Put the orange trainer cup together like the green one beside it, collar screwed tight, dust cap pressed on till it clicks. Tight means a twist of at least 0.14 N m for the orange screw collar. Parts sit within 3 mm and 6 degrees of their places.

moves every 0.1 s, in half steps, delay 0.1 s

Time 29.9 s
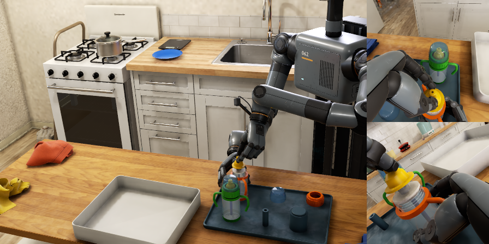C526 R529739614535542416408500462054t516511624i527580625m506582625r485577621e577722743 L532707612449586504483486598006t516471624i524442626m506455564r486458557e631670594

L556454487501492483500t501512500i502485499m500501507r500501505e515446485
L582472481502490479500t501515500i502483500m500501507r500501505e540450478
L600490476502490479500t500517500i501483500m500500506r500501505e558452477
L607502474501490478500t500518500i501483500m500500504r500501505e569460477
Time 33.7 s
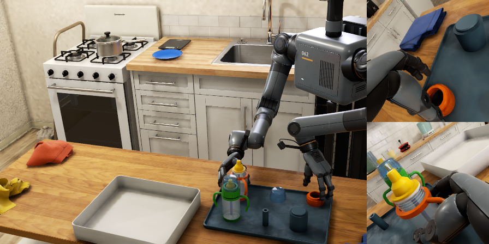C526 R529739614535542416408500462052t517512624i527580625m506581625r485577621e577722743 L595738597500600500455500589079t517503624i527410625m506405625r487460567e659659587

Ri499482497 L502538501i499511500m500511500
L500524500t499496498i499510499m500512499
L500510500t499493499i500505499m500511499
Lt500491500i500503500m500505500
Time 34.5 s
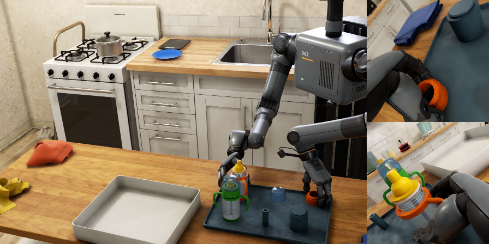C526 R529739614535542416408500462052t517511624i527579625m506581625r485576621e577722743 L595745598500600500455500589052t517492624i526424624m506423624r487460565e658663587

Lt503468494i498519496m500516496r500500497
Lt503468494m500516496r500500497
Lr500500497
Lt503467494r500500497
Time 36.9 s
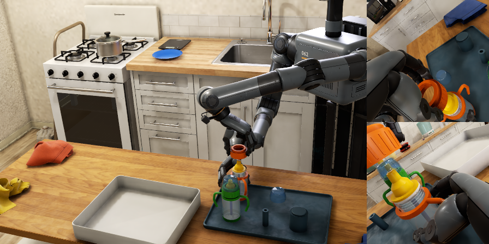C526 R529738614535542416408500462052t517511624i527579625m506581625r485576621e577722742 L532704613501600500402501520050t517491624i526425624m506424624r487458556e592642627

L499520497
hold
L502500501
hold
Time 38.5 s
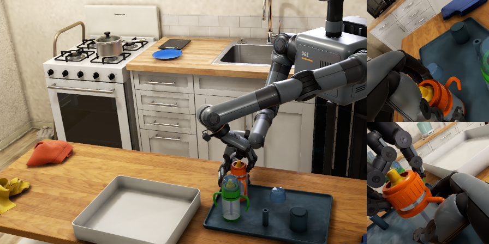C526 R529739614535542416408500462052t517511624i527580625m506581625r485576621e577723742 L532719611501600497402502517050t517492624i526425624m506424624r487458556e590654631

L498502499500534500500t504472496i499515497m500512497r500499500
L499502497500558500500t503476497i499513497m500511497
L496502498500576500500t503478498i499512498m500510498
L496502498500586500500t502480498m500509498
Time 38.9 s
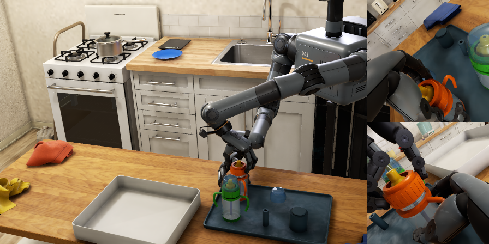C526 R529739614535542416408500462052t517512624i527580625m506581625r485576621e577723742 L531719611500600497412502547051t517492624i526425624m506424624r486457556e591647627

Rt502534493i499482497r500496500 L496502498500586500500t502481498i499511498m500508498
L496502500500586500500t502482499m500508499
L496502500500586500500m500507499
L496502500500586500500t501483499
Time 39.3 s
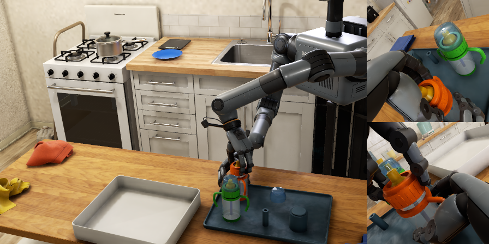C526 R529738614535542416408500462052t517512624i527580625m506581625r485576621e577723742 L530719611498600497459502591051t518492624i526425625m506424624r486457556e597633621

L497502503500586500500i499510499e538452473
L497502503500586500500
L497504503500586500500
L497504503500584500500t502483499
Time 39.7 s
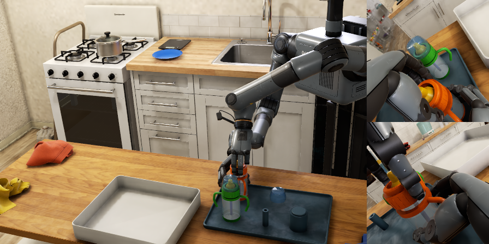C526 R529738614535542416408500462052t517512624i527580625m506581625r485576621e577722743 L530719612497600499522502598051t517493624i526425625m506424624r486457556e606623614

L499504502500584500500i499509498
R500500500 L499504502502586501500
L499504502503584499500
L501504503501578498500e545508467
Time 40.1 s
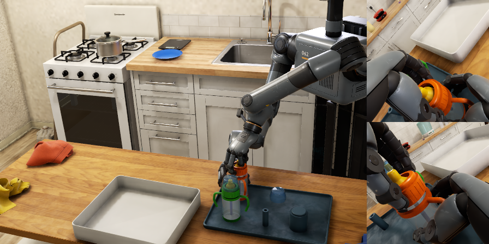C526 R529738614535542416408500462052t517511624i527580625m506581625r485576621e577722743 L530719613497600501576502565051t518493624i526425625m506424624r486457556e617619606

L501504503502570501500
L501504503502564501500
L501506503502558501500e547566453
L500506500503554499500e551600448
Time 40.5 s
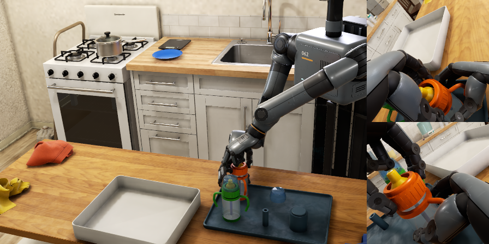C526 R529738614535542416408500462052t517511624i526579625m506581625r485576621e577722743 L530719614498600501598502518051t518493624i526425625m506424624r486457556e626623599

L502506496503536499500e546600459
L502506494
L501504498t500484499
hold
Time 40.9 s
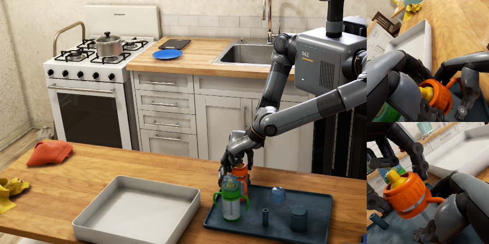C526 R529738614535542416408500462052t517511624i526579625m506581625r485576621e577723743 L530719613498600502600502497051t518492624i526425625m506424625r486457556e635639591

hold
L502504494501492498500t501490500i500506499m500504499
Rt502534492i499483497m500490498r500495499 L503504493500484496500t501498500i500501500m500501500
L503504493500484496500t501501500i500499500m500499500
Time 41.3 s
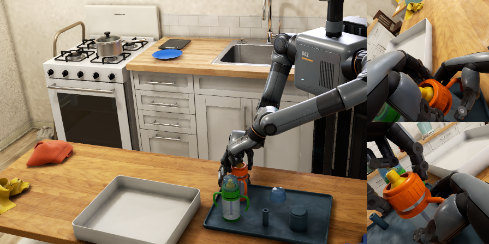C526 R529738614535542416408500462052t517511624i526579625m506581625r485576621e577723743 L530719613498600502600502500052t517493624i526425625m506424625r486457556e635639591

L503504493499484497500t500502500i500499500m500499500
L505504493499466497500t500502500i500499500m500498500e488482508
L503502497499444497500t500503500i500499500m500498500e475480513
L501500498499432497500t500506500i501491500m500490500r500501503
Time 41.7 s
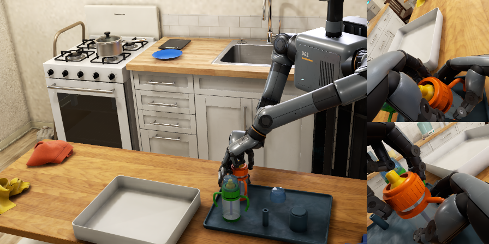C526 R529738614535542416408500461052t516511624i526579625m506581625r485576621e577723742 L531719612500600501598500520057t517495624i526421625m506421625r486457556e633635592

L498498499498416499500t499504500i501488500m500488500r500502506
L498500499500402500500t499500500i501489500m500492500r500503507
L497498501499394502500t500497500i500497500m500498500r500501506
L499498502498394499500t500497500i500501500r500500504
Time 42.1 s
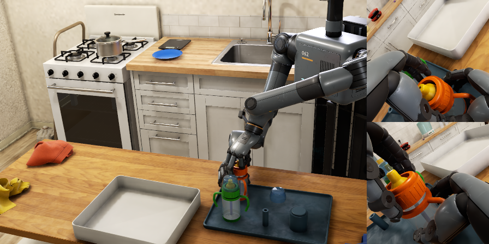C526 R529738614535542416408500462052t516511624i527579625m506581625r485576621e577722743 L531720611500600502566499575073t517498624i528409625m506410625r487460563e624632597

L499498502498394499500i500502500
L501500503498394499500
L500500504501394498500r500500501
L500500504501392498500t500499500
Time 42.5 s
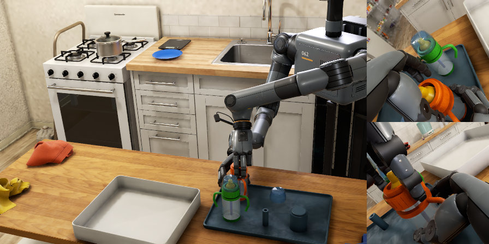C526 R529738614535542416408500462052t516511624i527579625m506581625r485576621e577722743 L531719611499600500493500600069t517496624i527410625m506410625r487459566e609636606

L503500503501394498500
L503502503500396500500
L501502503500396500500
L501500503500400500500
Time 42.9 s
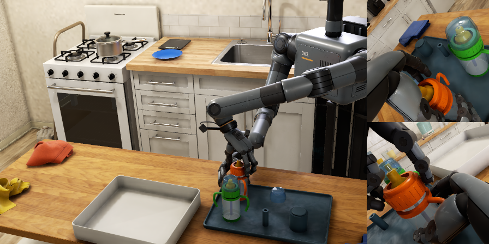C526 R529738614535542416408500462052t516511624i527579625m506581625r485576621e577722743 L531719612499600500424500565069t517496624i527411625m506410625r487459567e597646618

Rt504534492i500482497r499496499 L500500500500436500500
L500500500500476500500
hold
hold
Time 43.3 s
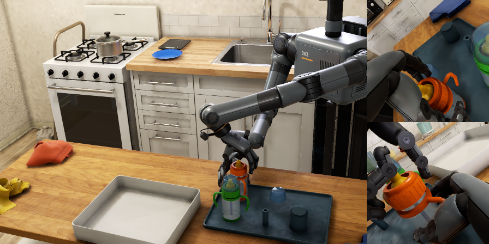C526 R529739614535542416408500462052t517512624i527580625m506581625r485576621e577722743 L531719612500600500405500531069t517496624i527411625m506410625r487459567e592654627

hold
hold
L499500497
hold
hold
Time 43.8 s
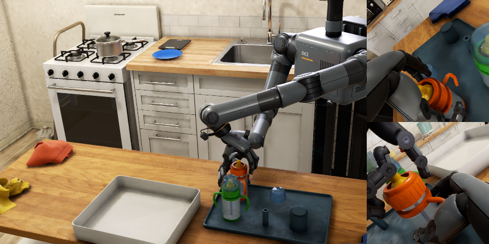C526 R529739614535542416408500462052t517512624i527580625m506581625r485576621e577722743 L531719612500600500405500532069t517496624i527411625m506410625r487459567e592654627

hold
L499500502500502500500t500495500i500504500m500505500
L498500504500504500500t500489500i499510500m500511500
L499500502500512500500t500488500i499511500m500512500
L498500499500524500500t500496500i499509500m500505500
L499500497500556500500t500501500i500500499
